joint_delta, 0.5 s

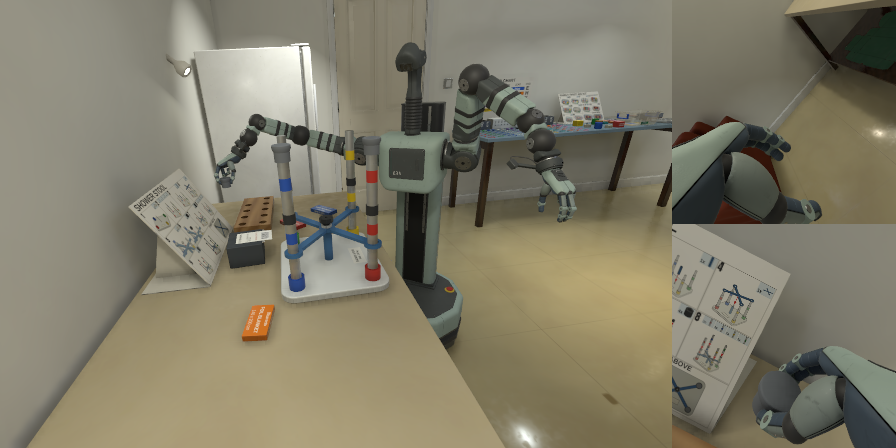R joints 152 76 46 68 69 9 -37, 493 -632 185, 36 20 -91, 48 -88 0, 29, tips 13 19 104, 20 60 105, 6 61 105, -8 36 47. L joints 158 -1 -56 119 -23 -9 5, 398 487 167, -1 0 -100, -76 -64 1, 57, tips 13 -4 104, 20 -74 105, 5 -74 105, -8 -34 55. Torso joints 533. Base. Camera 1397 366 521, -80 -45 -40, -47 88 -5

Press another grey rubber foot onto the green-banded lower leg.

R521399541548560393523485t501510498i499496499m500495499r500500500 L500500500500500500500501t500499500i501500500m500500500r500500500 B500500500
